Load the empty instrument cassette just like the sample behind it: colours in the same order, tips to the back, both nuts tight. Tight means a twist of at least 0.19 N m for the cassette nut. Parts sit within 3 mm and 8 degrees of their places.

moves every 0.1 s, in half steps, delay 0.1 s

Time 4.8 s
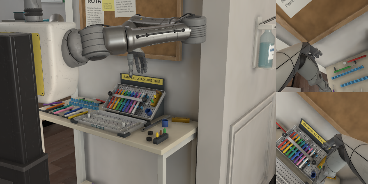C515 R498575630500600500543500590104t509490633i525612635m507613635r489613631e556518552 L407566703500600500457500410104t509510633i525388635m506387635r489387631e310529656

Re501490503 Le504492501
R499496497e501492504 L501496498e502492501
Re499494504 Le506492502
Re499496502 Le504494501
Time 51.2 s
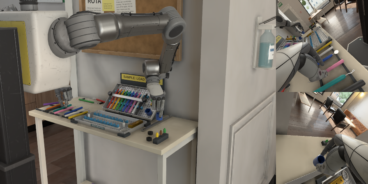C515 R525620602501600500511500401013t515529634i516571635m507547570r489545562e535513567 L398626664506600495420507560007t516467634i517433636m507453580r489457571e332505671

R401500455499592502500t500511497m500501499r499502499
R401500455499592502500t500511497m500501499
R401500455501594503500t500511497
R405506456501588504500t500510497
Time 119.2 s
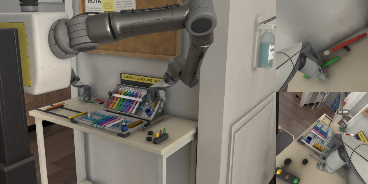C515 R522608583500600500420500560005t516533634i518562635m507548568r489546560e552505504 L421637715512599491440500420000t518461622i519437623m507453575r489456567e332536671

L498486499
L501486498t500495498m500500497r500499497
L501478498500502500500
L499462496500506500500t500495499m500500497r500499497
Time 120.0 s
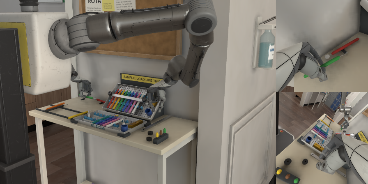C515 R522608582500600500420500560005t516533634i518562635m507548568r489546560e552505504 L420629713511599490430500428000t518460622i519437623m507453569r489455561e331528672

L493498447500586500500
L493498442498590499500e557464520
L491496440497590501500t500495499m500499499r500499500
L490498439497590501500
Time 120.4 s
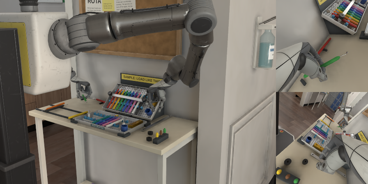C515 R522608583500600500420500560005t516533634i518562635m507548568r489546560e552504504 L419629702504599487403501478000t518460622i519437623m507452568r489454560e337520674

L491498440497590501500e561502515
L491498440497590501500e553518512
L490500439497590501500t500495498e554522510
L490500439499592502500t500495498e556522509
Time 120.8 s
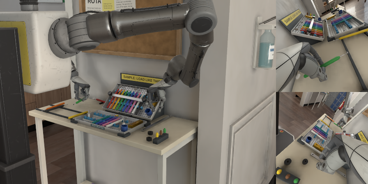C515 R522608583500600500420500560005t516533634i518562635m507548568r489546560e552504504 L417628690495599487408501540000t518460622i519437623m507451567r489453560e346519676

L492498438499592502500t500495498e559520508
L490498437499592504500t500495498e568512507
L491500440499592504500t500495498e577500504
L491498446499594502500t500495498e577504504
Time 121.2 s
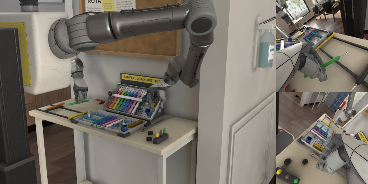C515 R522609582500600500420500560005t516533634i518562635m507548568r489546560e552504504 L415629678488599494451500587000t518460622i519437623m507451567r489453560e356521677

L493500453499596502500t500495499e570508499
L495498460499596502500t500495499e579502498
L495498466499594504500t500495498
L493498470499592504500t500495498
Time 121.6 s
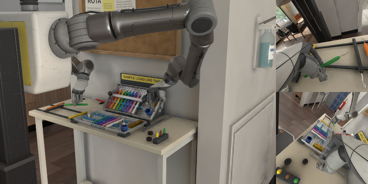C515 R522609583500600500420500560005t516533634i518562635m507548568r489546560e552504504 L413629669487599503516499599000t518460622i519437623m507451567r489453560e369520677

L493498470499590502500t500495498e562498492
L493498470499590502500t499495498e556500492
L493498472501590503500t499495498
L495500473502590501500t499495498
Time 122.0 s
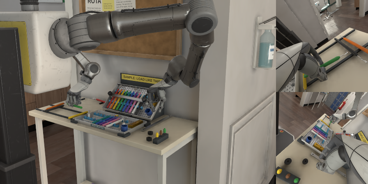C515 R522609582500600500420500560005t516533634i518562635m507548568r489546560e552504504 L412629663491599510572500569000t518460622i519437623m507451567r489453560e381518676

L493498472502590501500t499495498
L493498472499592502500t499495499e547490487
L492498474499592502500t499495499e538496488
L492500474502590501500t499495498e548492483
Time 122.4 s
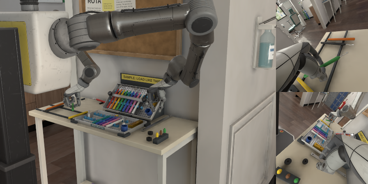C515 R522609582500600500420500560005t516533634i518562635m507548568r489546560e552504504 L411629658499599514599500512000t518460622i519437623m507451567r489453560e391514673

L493500476502584501500t499495498e546488484
L495498477500574500500t499495498e522502493
L495502483500556500500t499495498e508516496
L495510490502532501500t499495498
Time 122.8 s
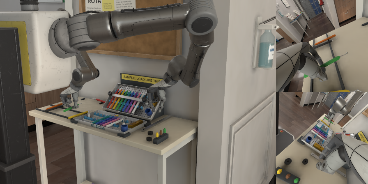C515 R522609582500600500420500560005t516533634i518562635m507548568r489546560e552504504 L411629653506599512589500454000t518460622i519437623m507451567r489453560e398512671

L498512495502514501500t499495498
L499506497500506500500t499495498
Lt499495498
Lt499495499
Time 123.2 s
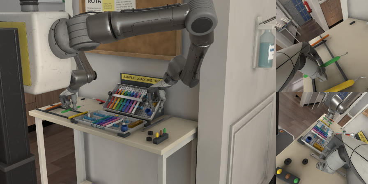C515 R522609582500600500420500560005t516533634i518562635m507548568r489546560e552504504 L411630652508599511580500441000t518460622i519437623m507451567r489453560e399514671

Lt499495499
L496500499t499495498
L496504499503500499500t499495498
L496508499t499495498
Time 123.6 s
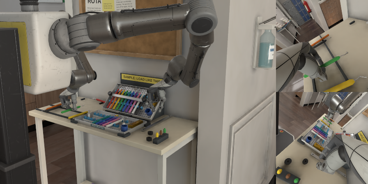C515 R522609582500600500420500560005t516533634i518562635m507548568r489546560e552504504 L410630652508599511580500441000t518460622i519437623m507451567r489453560e399514671

L496508499t499495498
L496510501501500498500t499495498
L496514501t499495498
L496514499t499495498
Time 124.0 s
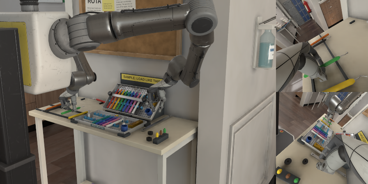C515 R522609582500600500420500560005t516533634i518562635m507548568r489546560e552504504 L410632652509599512580500440000t518460622i519437623m507451567r489453560e400516670

L498510499t499495498
L498506499t499495499
Lt499495499i501506498
Lt499495498
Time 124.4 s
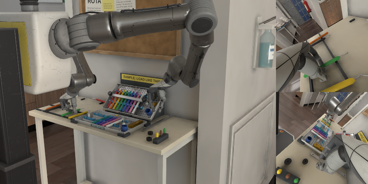C515 R522609582500600500420500560005t516533634i518562635m507548568r489546560e552504504 L410635652509599512580500440000t518460622i519437623m507451567r489453560e400519670

Lt499495498
Lt499495498i501505498
Lt499497499i500503499
Lt500500501i499500500
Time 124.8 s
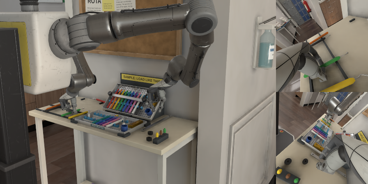C515 R522609582500600500420500560005t516533634i518562635m507548568r489546560e552504504 L410635652509599512580500440000t518461622i519437623m507451567r489453560e400519670

Lt500501500i500499500
hold
Lt500501500i500499500
Lt500501500i500499500
Lt500503500i500497500
hold
Li500499500m500501504r500501503
Lt500501500m500502507r500501505
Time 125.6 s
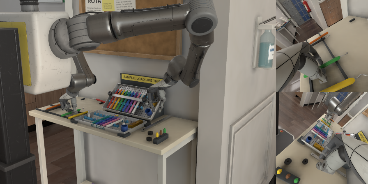C515 R522609582500600500420500560005t516533634i518562635m507548568r489546560e552504504 L410635652509599512580500440006t517464622i519433623m507451567r489453560e400519670

L496492499m500502508r500501506
L496480499m500501507r500501506
L498456499m500500505r500501505
L498428499m500500504r500502504
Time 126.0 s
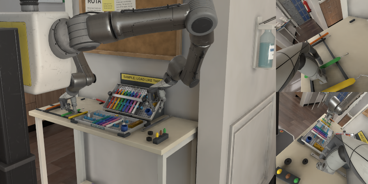C515 R522609582500600500420500560005t516533634i518562635m507548568r489546560e552504504 L410633652509599512580500440006t517465622i519433623m507453576r489455567e400517670

L498422499
L498442499
L498468499r500500501
hold
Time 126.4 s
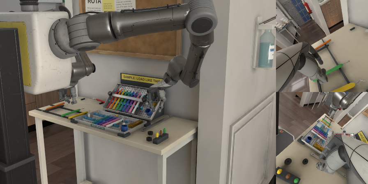C515 R522608582500600500420500560005t516533634i518562635m507548568r489546560e552504504 L410620652509599512580500440006t517465622i519433623m507453580r489457571e396506671

L497496501
hold
hold
L496500499t500501501i499498502
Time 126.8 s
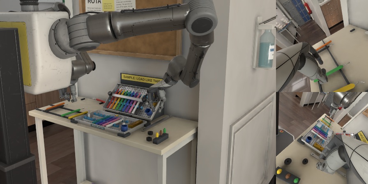C515 R522609582500600500420500560005t516533634i518562635m507548568r489546560e552504504 L410618652509599512580500440006t517465622i519433623m507453580r489457571e396504671

Lt498508507i498488509
Lt495524512i497472512
Lt493537510i498466509
Lt494534503i500472502
Li501483498
